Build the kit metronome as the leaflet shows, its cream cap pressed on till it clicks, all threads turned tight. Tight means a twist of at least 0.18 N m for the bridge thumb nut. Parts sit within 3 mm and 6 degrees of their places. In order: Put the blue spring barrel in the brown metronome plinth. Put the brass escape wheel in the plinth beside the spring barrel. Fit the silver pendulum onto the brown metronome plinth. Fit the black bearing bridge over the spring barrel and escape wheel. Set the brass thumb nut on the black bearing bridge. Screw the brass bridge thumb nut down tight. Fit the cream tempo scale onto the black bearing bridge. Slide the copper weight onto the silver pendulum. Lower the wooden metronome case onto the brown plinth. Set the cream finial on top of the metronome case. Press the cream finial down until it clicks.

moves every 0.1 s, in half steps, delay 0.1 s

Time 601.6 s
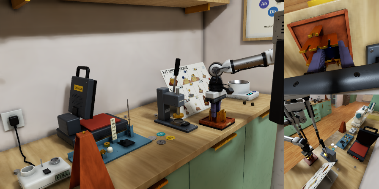C514 R585601515500600500424501434032e664524476

hold
R500496500
R500482500
R500468500
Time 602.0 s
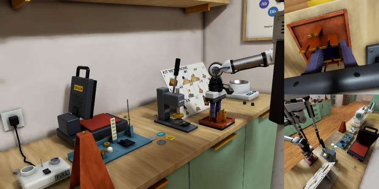C514 R585601515500600500424500435035e664524476

R500464500
R500468500
R500480500
hold
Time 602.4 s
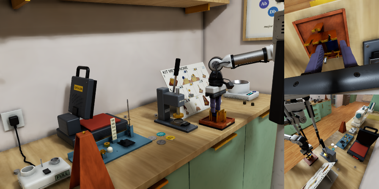C514 R585594515500600500424500435035e664520475

hold
hold
R480492491500514500500
R455484479503530500509
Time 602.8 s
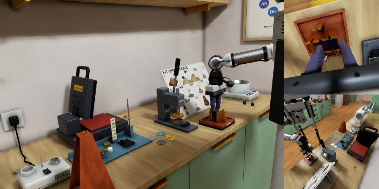C514 R585593515500600500424500435035e664520475

R425476468507546502500
R405472458507556505500
R394474451505562506500
R391480447503564507500
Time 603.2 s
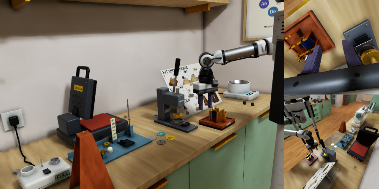C514 R568587508499600504406501466044e656516480

R393486447502566509500
R398492446498568510500
R401498446495568509500
R403504450495566507500
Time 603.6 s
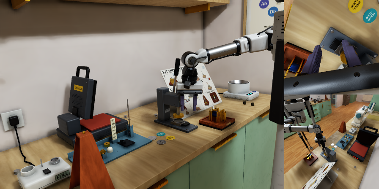C514 R543585495496600506402494521044e634511489

R404508451494566505500
R404510451494566505500
R406512453495566504500
R406514453496566501500
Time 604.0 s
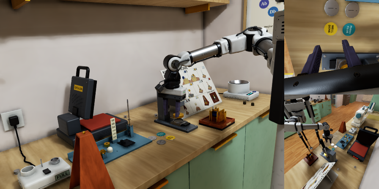C514 R524587486495600504420493559044e618511493

R407516454496568501500
R408516453496568501500
R410514455496566501500
R410514455496566501500
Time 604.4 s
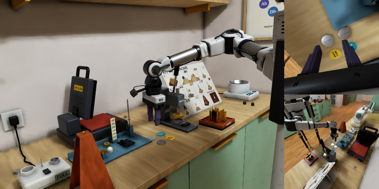C514 R502590475497600503463496593044e589512492

R411516453496566501500
R411516453497566500500
R411514453497566500500
R411514453498566501500
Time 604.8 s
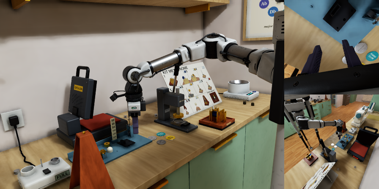C514 R485593466498600501506499600044e573515488

R411514453498566501500
R412516455499566498500
R414516456499564498500
R419514460500560500500
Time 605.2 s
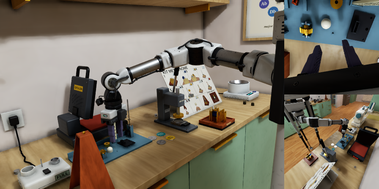C514 R463597455500600500557500582044e549520474

R438510470500546500500
R458508480500532500500
R480504491
R493500498501504502500
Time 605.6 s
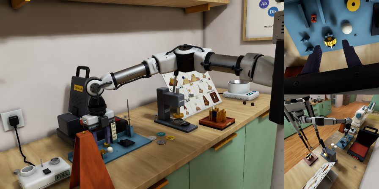C514 R453598450500600500576500565044e541523467

hold
hold
R503512497498500501500
R505524496
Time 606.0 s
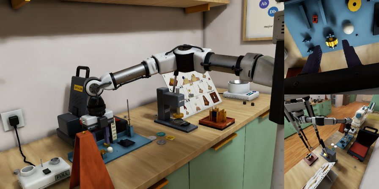C514 R453599450499600500576501565044e540523467

R503534497
R500538497
R499532498
R500522500
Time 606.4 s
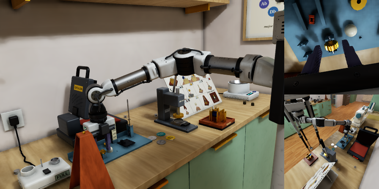C514 R454606449499600499576501565044e540527467

R500512500
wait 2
R500500500500500500460
R500500500500500500460
R500500500500500500460
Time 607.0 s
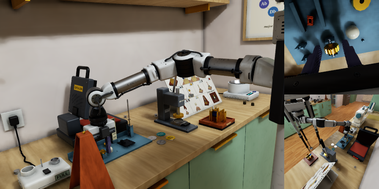C514 R454608449499600499576501565044e540528467

hold
R501500502500500500460
hold
R500500500
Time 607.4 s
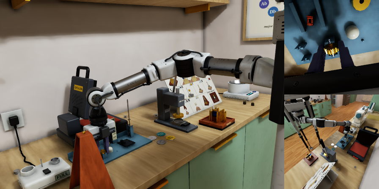C514 R454608450499600499576501565027e540528467

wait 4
R500488500
R500476500
R500464500
R504460502
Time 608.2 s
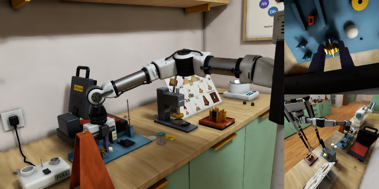C514 R454605450499600500576501565027e540527467

R524460511498500501500
R549462522498500504500e552458543
R576468537496502508500
R595472545494502512500
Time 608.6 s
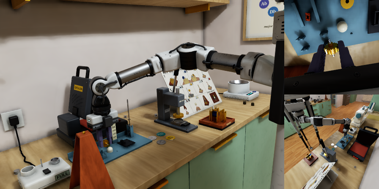C514 R459597452498600499576502565027e546520472

R606476549493500513500
R610476550492500512500
R611478552493500511500
R610480550493502511500
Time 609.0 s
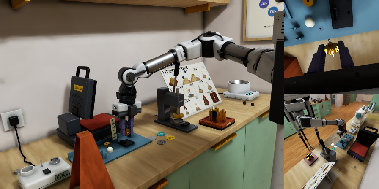C514 R484591463487599495576513564027e579511489

R608480552492502512500
R608480552492500512500
R610482550492498512500
R611482549492498512500
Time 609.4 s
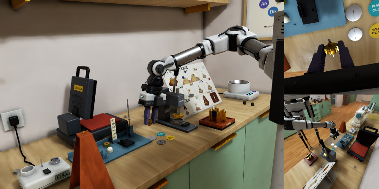C514 R507587474478597490574523563027e610509493

R611482549493500511500
R610482550493498511500
R610484550490498510500
R610486550488498510500
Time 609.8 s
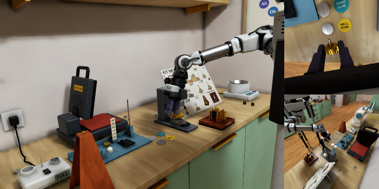C514 R528584483471595485572532562027e634511489

R608490552488498510500
R608494555486496508500
R606498559483496508500
R606504561482496509500
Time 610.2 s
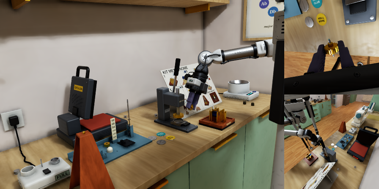C514 R552581494464590476568543560027e658520479

R603508564483498511500
R599512566483498511500
R596516569485500510500
R591520565488500510500
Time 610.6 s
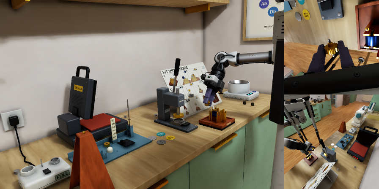C514 R574582508457583464562556555027e669530472

R574526554491500508500
R553532540492500506500
R528530522
R508522507
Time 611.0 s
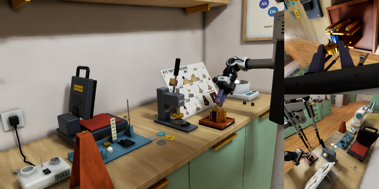C514 R592589520451576457558565550027e670539471

hold
R499502498
R500500500
hold
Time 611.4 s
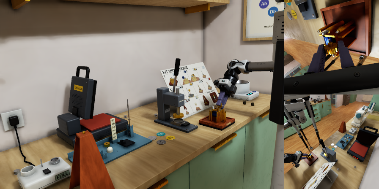C514 R592591520451576458558564550027e670539471

hold
R498502501
R500506503
R500514503
R500520500
R500518500
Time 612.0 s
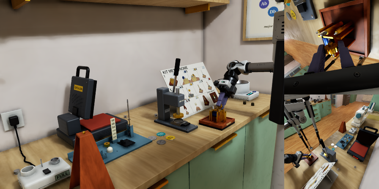C514 R592592521451576458558565550027e670540471

R500514500
R500516500
R500518500
R500520500
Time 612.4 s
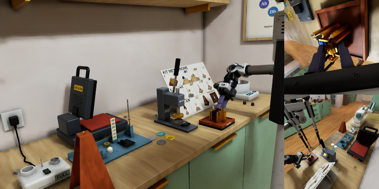C514 R592596521451576458558564550027e670543471

R500520500
R500514500
hold
hold
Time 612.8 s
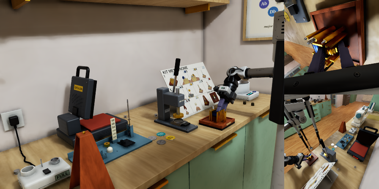C514 R592600521451576458558565550027e669544471

R500502500500500500510
R500502500500500500507
hold
hold
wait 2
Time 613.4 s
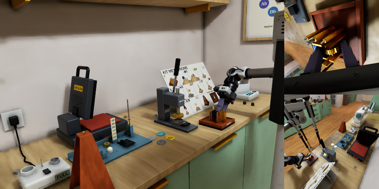C514 R592600521451576458558565550035e669544471

R505492503
R513480510
R518472516
R517472517
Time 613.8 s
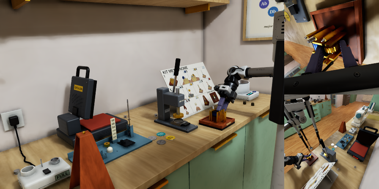C514 R593598521451576458558565550034e669543471

R512480511
hold
R501498502
hold
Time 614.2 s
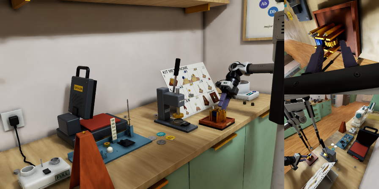C514 R596594524451576458558565550034e669541471

hold
hold
hold
hold
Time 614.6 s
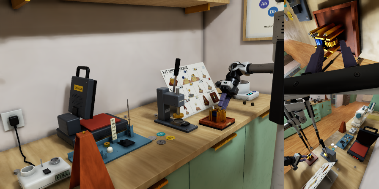C514 R596594524451576458558565550034e669541471

hold
hold
hold
hold
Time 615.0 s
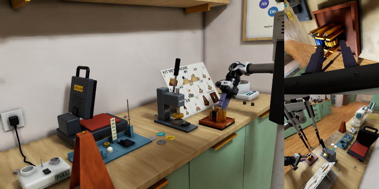C514 R596594524451576458558565550034e669541471

R500496500
R499486498
R492460496504496499500
R482436491510492502494
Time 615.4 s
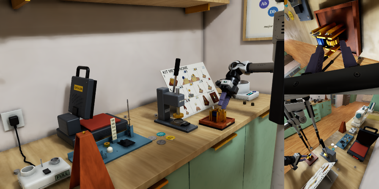C514 R595590524452577458557564551034e669539471

R460418479519484505500
R440410466528478506500
R425410458535472505500
R418416455535468505500
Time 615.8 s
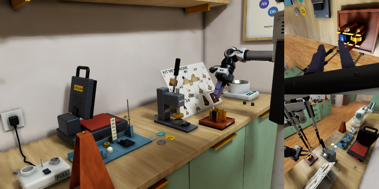C514 R583572517455583466546554571028e670529471

R415420455535466505500
R412422455535466502500
R408426456534466501500
R402430461532464502500
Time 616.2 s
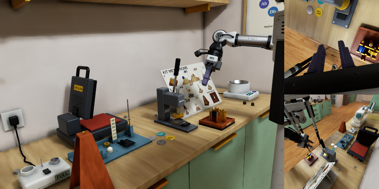C514 R564555507461590479524532591028e663518475

R398438466530462499500
R392448471529460495500
R385466475528460493500
R379486477524460491500
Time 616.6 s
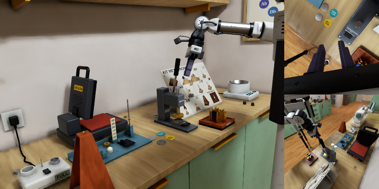C514 R541544501469595489496511599028e644507484

R378508482520460489500
R379524487517462486500
R380538488514464486500
R383546489513464487500
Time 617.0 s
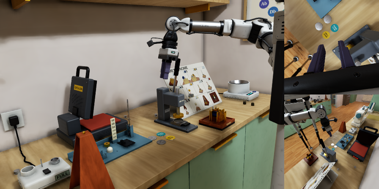C514 R518547498480598493471501596028e622504490

R385550487512464486500
R388550485510464484500
R392548484510466484500
R403544485509470485500
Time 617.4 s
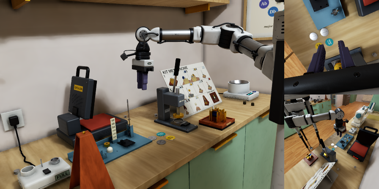C514 R490558494494600498444499583028e583508489

R428536491507478489500
R452526495503486495500
R479514499500494497500
hold
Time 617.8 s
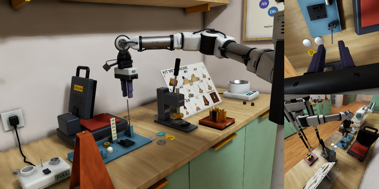C514 R479563492500600500435500576028e568511485

hold
hold
R500508503503500500500
R498518504
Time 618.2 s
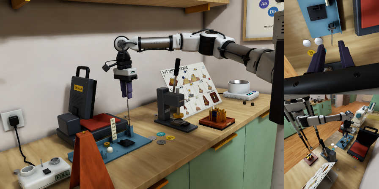C514 R479564493500600500435500576028e568511485

R498542501500502500500
R500562500
R500572500
R500568500
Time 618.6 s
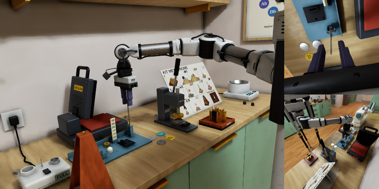C514 R479573493500600500435500576028e568515486

R500552500
R500534500
R503518500
hold
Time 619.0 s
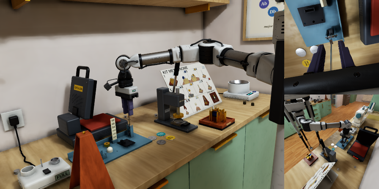C514 R479584493500600500435500576028e568521487

hold
R499498498500500500472
hold
hold
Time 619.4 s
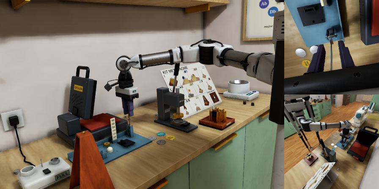C514 R479584493500600500435500576028e568521487

hold
hold
hold
hold
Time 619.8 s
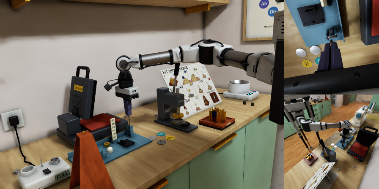C514 R479583493500600500435500576002e568521487

hold
R498482501
R498462501
R500446500
R500440500
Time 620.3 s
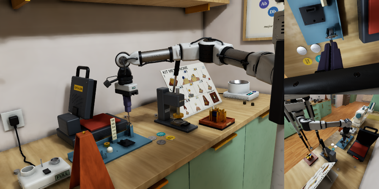C514 R479577493500600500435500576002e568518486

R500438500
R506442501
R527454502
R554470503
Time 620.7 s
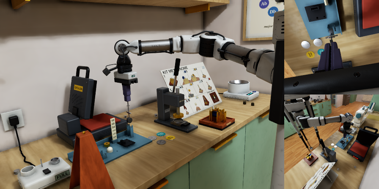C514 R480566493500600500435500576002e569513485

R586486505497498500500
R609496505
R622500505494500499500
R626498504
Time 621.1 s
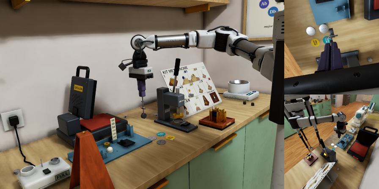C514 R503563494500600499435501576002e592509492

R627496508496500498500
R625494512496498498500
R625496518494498499500
R624496524
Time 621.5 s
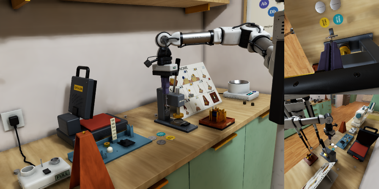C514 R529562496500600496434503575002e619508492

R623498529
R623498535
R621500539500500500500
R619502540503500500500
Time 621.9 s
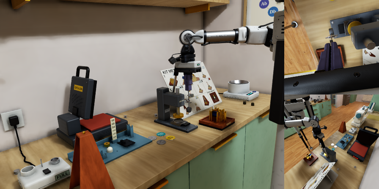C514 R553562502500600496434503575002e637509487

R619502540504500499500
R620502537504500499500
R614504534504500499500
R605506526503500500500
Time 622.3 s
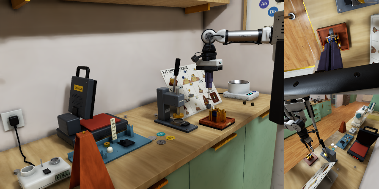C514 R581563511500600499434501575002e663512474

R581512517503500500500
R552516510
R525514506
hold
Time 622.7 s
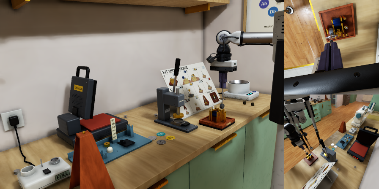C514 R594565513499600500434499575002e670515467

hold
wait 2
R497504497
R498508494499502498500
R498518494
